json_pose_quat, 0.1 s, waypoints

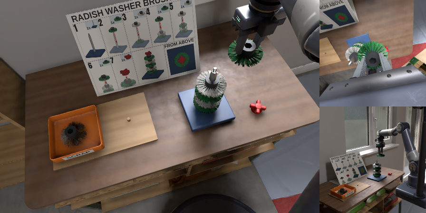R 570 -91 265, 0 -1 -100, 17 -99 1, 39. Base. Camera 191 171 718, 47 -1 -88, -14 -99 -6
{"arm": {"position": [0.570, -0.091, 0.265], "rotation": [0.004, 0.996, 0.086, 0.001], "gripper": 0.039}, "base": [0.000, 0.000, 0.000]}

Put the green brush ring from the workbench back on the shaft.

{"arm": {"position": [0.544, -0.016, 0.280], "rotation": [0.003, 0.996, 0.084, 0.000], "gripper": 0.028}, "base": [0.000, 0.001, 0.000]}
